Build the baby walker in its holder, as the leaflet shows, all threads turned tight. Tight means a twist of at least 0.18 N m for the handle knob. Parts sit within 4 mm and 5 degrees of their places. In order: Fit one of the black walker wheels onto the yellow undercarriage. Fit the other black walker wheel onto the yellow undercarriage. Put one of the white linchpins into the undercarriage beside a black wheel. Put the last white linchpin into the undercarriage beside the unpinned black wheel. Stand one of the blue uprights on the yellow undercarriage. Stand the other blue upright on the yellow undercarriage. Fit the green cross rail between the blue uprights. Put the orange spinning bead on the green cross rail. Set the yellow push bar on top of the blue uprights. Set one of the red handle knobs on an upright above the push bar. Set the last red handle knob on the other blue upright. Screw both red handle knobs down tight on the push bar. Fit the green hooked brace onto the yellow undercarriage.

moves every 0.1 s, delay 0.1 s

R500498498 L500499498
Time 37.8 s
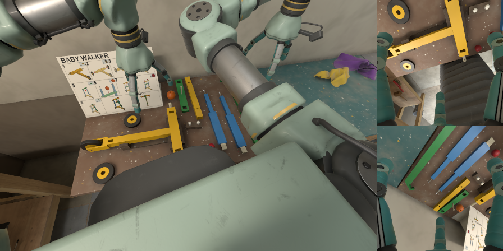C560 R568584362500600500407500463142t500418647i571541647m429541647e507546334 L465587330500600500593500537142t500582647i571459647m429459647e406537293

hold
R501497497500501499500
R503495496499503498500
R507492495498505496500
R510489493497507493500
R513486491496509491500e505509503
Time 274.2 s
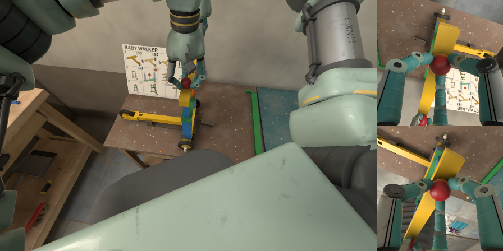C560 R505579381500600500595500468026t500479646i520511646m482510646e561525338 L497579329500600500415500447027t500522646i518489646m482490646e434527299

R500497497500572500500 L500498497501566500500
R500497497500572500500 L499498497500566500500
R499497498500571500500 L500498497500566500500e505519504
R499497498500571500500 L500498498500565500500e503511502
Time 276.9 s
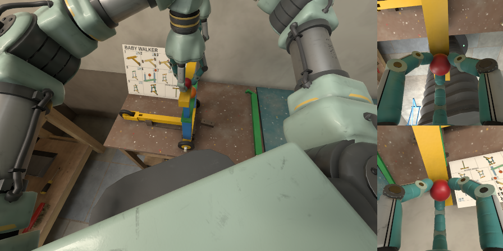C560 R505579381500600500436500577026t500479646i519511646m482510646e561538341 L497579329500600500596500529027t500522646i519490646m482490647e435540302

hold
Lm510505495
hold
Rt500506498i492496497m507496497 Lt500494497i493506496m507504496
Rt500502499i497499499m502499499 Lt500498499i498502499m503501499
Rt500499500i501500500m499500500 Lt500501500i501500500m499499500
Rt500498500i502501500m498501500 Lt500502500i502499500m498499500
Rt500497500i503502500m497501500 Lt500503500i503498500m497498500
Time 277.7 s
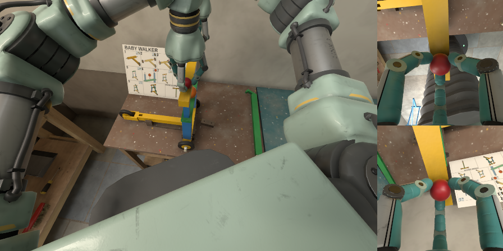C560 R505579380500600500436500577028t500478646i520511647m481510647e561538341 L497579328500600500596500529029t500523646i520490647m481489647e435540302

Rt500496500i503502500m497502500 Lt500504500i503498500m497498500
Li503497500m496498500
Rm497502500
Rt500499500 Lm498499500
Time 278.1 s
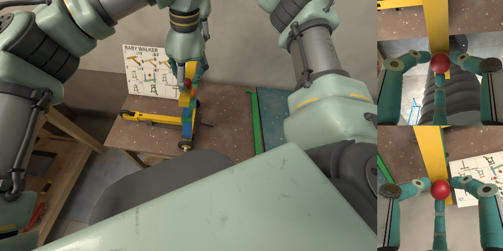C560 R505578381499600500436500577036t500474647i523513647m478512647e561538342 L497578329500600500596500529037t500527647i523488647m478487647e435539302

Rt500499500
R499499498500497499500 L500499498500497500500
R499498498500478499500 L500499498500480500500
R499498498500457500500 L499499498500460500500
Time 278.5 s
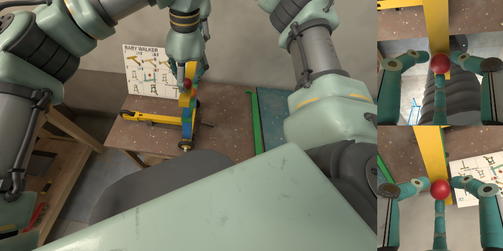C560 R505578381500600500436500577039t500473647i524513647m476513647e561538342 L497578329500600500596500530039t500528647i524486647m476486647e435539302

R499498498500439500500 L499498498500444500500
R500498498500432500500 L499498498500437500500
R500498498500429500500 L500498498500435500500
R500498498500428500500e499494498 L499498499500434499500
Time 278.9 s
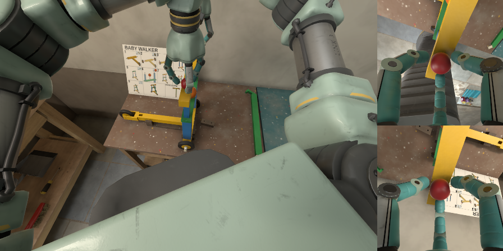C560 R505579381500600500405500532039t500472647i524513647m476513647e561535341 L497578328500600500570500572040t500528647i524486647m476486647e434533301

R499499498500428500500 L499498499500434499500
R499499498500428500500 L499498499500435500500
R499499498500429500500 L499499498500435500500
R499498498500429500500 L499499498500435500500
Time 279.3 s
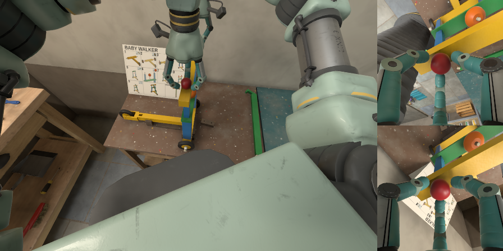C560 R505578381500600500411500455039t500472647i524513647m476513647e561532340 L497578329500600500504500600040t500528647i524486647m476486647e434523298

R500498498500429501500 L499499498500435500500
R500498498500428500500 L499498498500435500500
R500498498500428500500 L500498498500434500500
R499498498500428500500 L500498498500434500500
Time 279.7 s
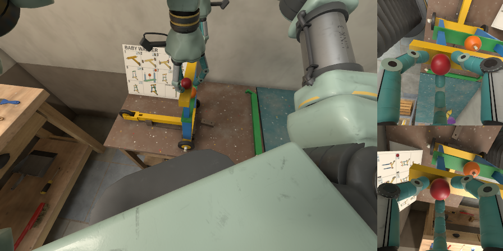C560 R505578381500600500469500405039t500472647i524513647m476513647e561529340 L497578329500600500437500578040t500528647i524486647m476486647e436513294

R499499498500428500500 L499498498500434500500e510483492
R499498498500429501500 L499498499500435500500e507491495
R500498498500429501500 L499499498500435500500e503498499
R500499498500429500500 L499499499500435500500e501502501
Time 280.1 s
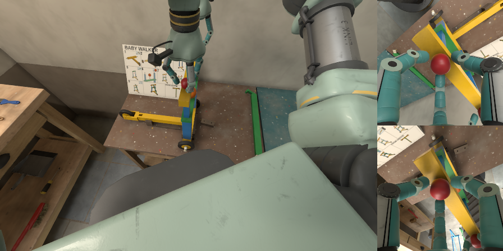C560 R505578381500600500546500411039t500472647i524513647m476513647e561526339 L497578329500600500401500516040t500528647i524486647m476486647e439506291

R499498498501428500500 L499499498500434500500e500503502
R499499498501428500500 L499499498500434500500e501503502
R499498498500428500500 L499499498500434500500e500503502
R500498498500428500500 L499499498500435500500e500504503
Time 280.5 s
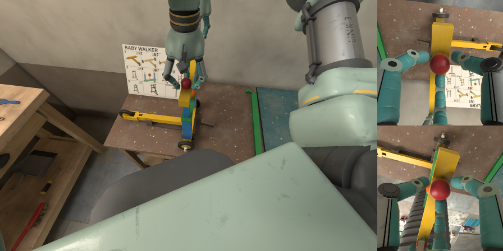C560 R505578381500600500596500470039t500472647i524513647m476513647e561524338 L497578329500600500416500446040t500528647i524486647m476486647e439506290

R500498498500428500500 L500498498500435500500e501503502
R500499498500428500500 L500499498500435500500e501502501
R500499498500429500500 L499499498500434500500e501503501
R499499498500429500500 L499499498500434500500e501502501
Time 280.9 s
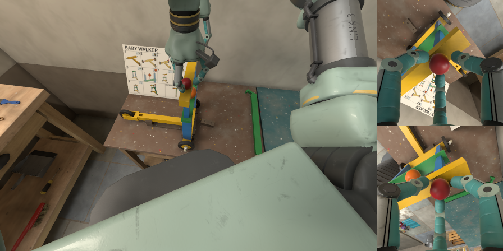C560 R505578381500600500588500547039t500472647i524513647m476513647e561522338 L497578329500600500472500404040t500528647i524486647m476486647e439506290

R499498498500429500500 L499498498500434500500e501502501
R499498498500432500500 L499498498500437500500e500504503
R499498498500450500500 L499498498500454500500
R499498498500471500500
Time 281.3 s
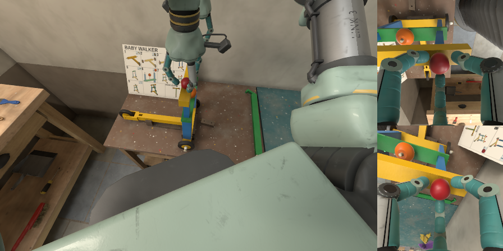C560 R505578381500600500529500596039t500472647i524513647m476513647e561521337 L497578329500600500543500410040t500528647i524486647m476486647e439505290

hold
R500499498
hold
hold
